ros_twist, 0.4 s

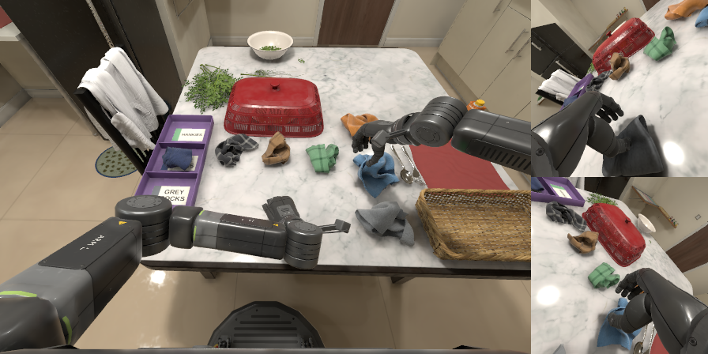R 513 -273 160, 0 0 -100, 94 34 0, 40, tips 15 20 124, 21 74 125, 4 74 125, -12 75 122, -28 77 109. L 381 -52 38, 18 5 -98, -95 -24 -19, 42, tips 15 -17 124, 21 -74 126, 4 -74 126, -12 -74 121, -28 -76 110. Base. Head 0 52. Camera 78 -2 643, 60 0 -80, 0 -100 0

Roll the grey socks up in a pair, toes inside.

right_twist: {linear: {x: 0.000, y: 0.000, z: 0.000}, angular: {x: 0.00, y: 0.00, z: 0.00}}
right_gripper: {position: 0.040}
right_thumb: {thumb_x: 0.000, thumb_y: 0.000, thumb_z: 0.000}
right_index: {index_x: 0.000, index_y: 0.000, index_z: 0.000}
right_middle: {middle_x: 0.000, middle_y: 0.000, middle_z: 0.000}
right_ring: {ring_x: 0.000, ring_y: 0.000, ring_z: 0.000}
right_little: {little_x: 0.000, little_y: 0.000, little_z: 0.000}
left_twist: {linear: {x: -0.001, y: -0.001, z: 0.008}, angular: {x: 0.03, y: -0.19, z: 0.00}}
left_gripper: {position: 0.044}
left_thumb: {thumb_x: 0.002, thumb_y: -0.005, thumb_z: 0.000}
left_index: {index_x: 0.000, index_y: 0.000, index_z: 0.000}
left_middle: {middle_x: 0.000, middle_y: 0.000, middle_z: 0.000}
left_ring: {ring_x: 0.000, ring_y: 0.000, ring_z: 0.000}
left_little: {little_x: 0.000, little_y: 0.000, little_z: 0.000}
cmd_vel: {linear: {x: 0.000, y: 0.000}, angular: {z: 0.000}}
head: {pan: 0.00, tilt: 0.00}
